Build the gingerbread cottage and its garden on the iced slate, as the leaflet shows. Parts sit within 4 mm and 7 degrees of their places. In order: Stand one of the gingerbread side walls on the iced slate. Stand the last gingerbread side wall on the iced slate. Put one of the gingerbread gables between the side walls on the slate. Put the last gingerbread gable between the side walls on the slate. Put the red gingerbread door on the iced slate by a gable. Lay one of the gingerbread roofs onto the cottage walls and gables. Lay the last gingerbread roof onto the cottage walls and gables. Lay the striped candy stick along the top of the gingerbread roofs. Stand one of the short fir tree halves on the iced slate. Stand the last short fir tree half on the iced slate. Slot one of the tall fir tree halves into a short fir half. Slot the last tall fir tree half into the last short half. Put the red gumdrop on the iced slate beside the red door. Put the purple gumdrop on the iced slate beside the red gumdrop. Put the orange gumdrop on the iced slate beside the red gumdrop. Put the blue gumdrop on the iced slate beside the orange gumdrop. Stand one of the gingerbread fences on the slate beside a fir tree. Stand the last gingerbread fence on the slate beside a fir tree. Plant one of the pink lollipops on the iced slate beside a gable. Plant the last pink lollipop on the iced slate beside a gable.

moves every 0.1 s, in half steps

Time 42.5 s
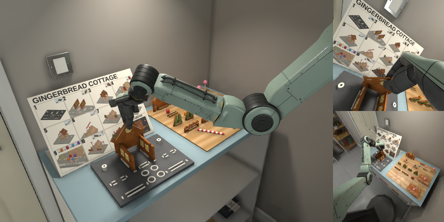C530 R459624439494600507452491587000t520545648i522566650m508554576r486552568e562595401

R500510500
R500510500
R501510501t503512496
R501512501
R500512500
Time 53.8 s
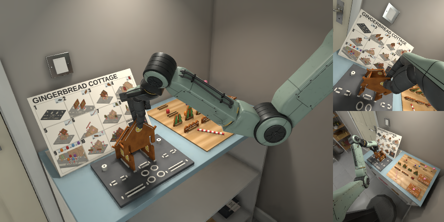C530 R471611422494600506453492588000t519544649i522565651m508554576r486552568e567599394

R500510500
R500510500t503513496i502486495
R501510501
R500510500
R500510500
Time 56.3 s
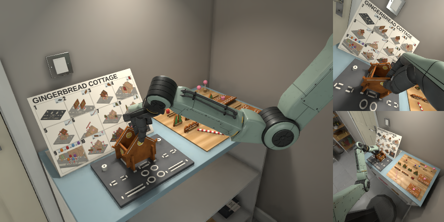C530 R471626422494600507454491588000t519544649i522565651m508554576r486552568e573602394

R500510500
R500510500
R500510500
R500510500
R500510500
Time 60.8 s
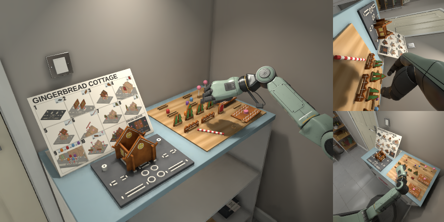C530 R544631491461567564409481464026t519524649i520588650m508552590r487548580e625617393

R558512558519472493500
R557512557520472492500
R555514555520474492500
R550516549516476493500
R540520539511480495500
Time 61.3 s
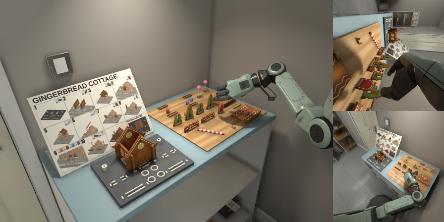C530 R559634506447557563421494439026t519524649i520588650m508552590r487548580e623616407

R522528523507490496500
R508530509503496497500
R501518501
hold
hold
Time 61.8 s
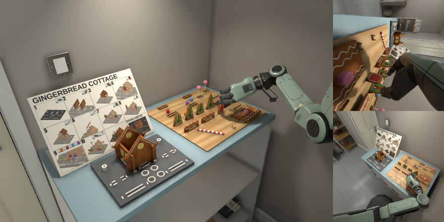C530 R562639509444555562424497435026t519524649i520588650m508552590r487548580e623615411

R499514499
R496530498500502497500
R496534498
R499530499
R501518499
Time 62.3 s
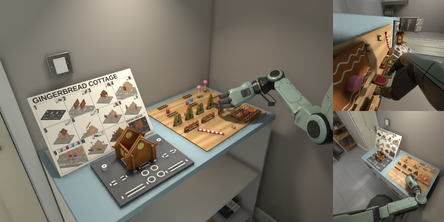C530 R561646509445556562424498435026t519524649i520588650m508552590r487548580e623615410

hold
R500500500
hold
Rt500502500i500498500
Rt500506500i500495500
hold
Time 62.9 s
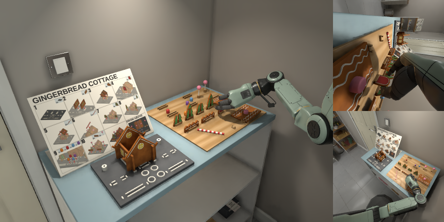C530 R561647509446556562424498435024t519526649i520586650m508552590r487548580e623615410

Rt500505500i500495500
Rt500504500i500495500
Rt500504500i501495500
Rt500500499i500499500
Rt500504499i500496499m500500499r500500499
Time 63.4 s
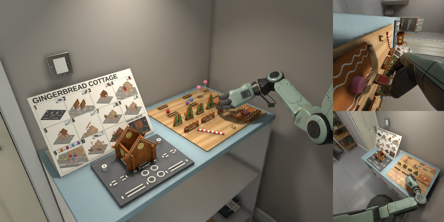C530 R561647509446556562424498435016t519531649i520581651m508552590r487548580e623615410

Rt501508498i501492498m500500496r500500497
Rt501510498i502489497r500500496
Rm500500496
Rt501510498i501490498m500500496r500500497
Ri501491498m500500496r500500497
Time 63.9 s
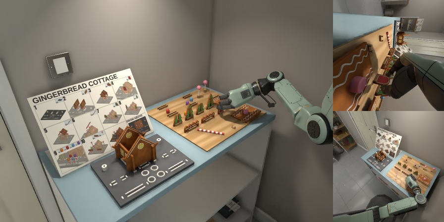C530 R561647509446556562424498435015t520532648i521579650m508552584r487548575e623615410

Rm500500496r500500497
Rm500500496r500501497
R500498500m500500496r500501497
R500482500
R497464497499502499500m500501497r500501497
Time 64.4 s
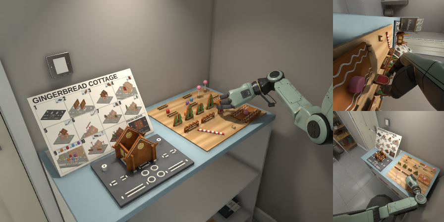C530 R561645509446556562424498435015t520532648i521580650m508553578r487549571e623615410

R486458483496506493500
R473460468493512484500
R461468457491518479500m500501499r500502499
R457474452489522477500
R456478451489522477500
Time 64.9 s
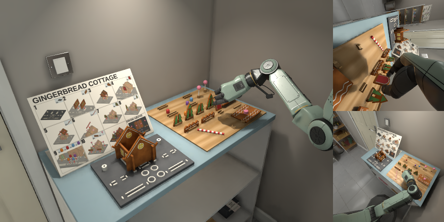C530 R556637501461566564417505444016t520532648i521580650m508554576r487551568e622616404

R456478451491522476500
R455480449492522477500
R452478446493524479500
R452478444496524482500
R451482442502522484500
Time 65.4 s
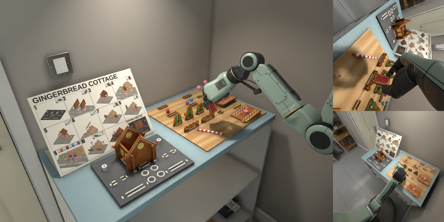C530 R543631486494577564409522465016t520532648i521580650m508554576r487552568e618616402

R451484442505520487500
R453486442507520490500
R453488442512518492500
R452490441516516496500
R451492439518514499500
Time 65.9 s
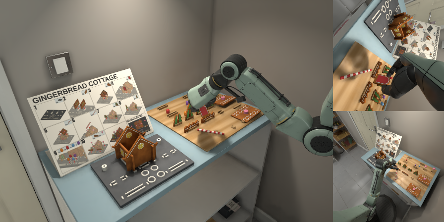C530 R530627470514570570407533486016t520532648i521580650m508554576r487552568e614616400

R452494438521512499500
R449496432523508503500
R447498427525504509500
R448500425528500515500
R450500427526494519500
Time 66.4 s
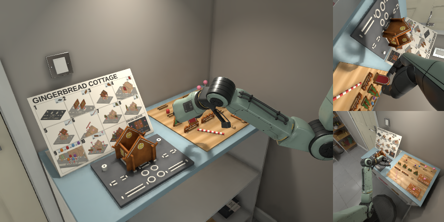C530 R516625452516553583404529500016t520532648i521580650m508554576r487552568e612616396

R452502429525488520500
R455504435523484522500
R458508438519480523500
R459510440516476523500
R462510442514474520500
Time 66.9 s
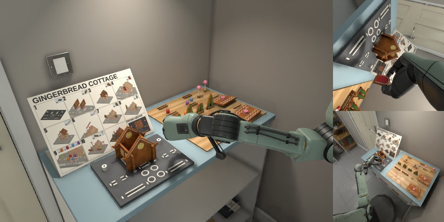C530 R502625434494535593401510490016t520532648i521580650m508554576r487552568e618616393

R465510445512472519500
R466510450509468519500
R466512452507468516500
R469514455505468514500
R467516460504466516500
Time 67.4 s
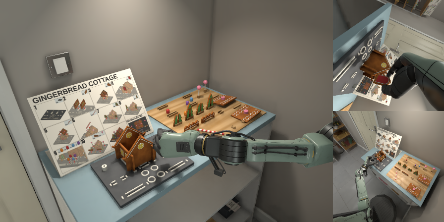C530 R491628419463524590407496463016t520532648i521580650m508554576r487552568e624617394

R465524467504466516500
R464534474504468516500
R466542485503476511500
R472544499501484507500
R476544506501488504500
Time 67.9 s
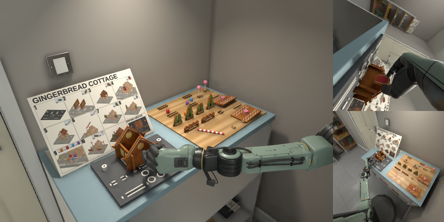C530 R481637412440515579420487441016t520532648i521580650m508554576r487552568e624617394

R483542511501492501500
R487534512
R493518510
hold
hold
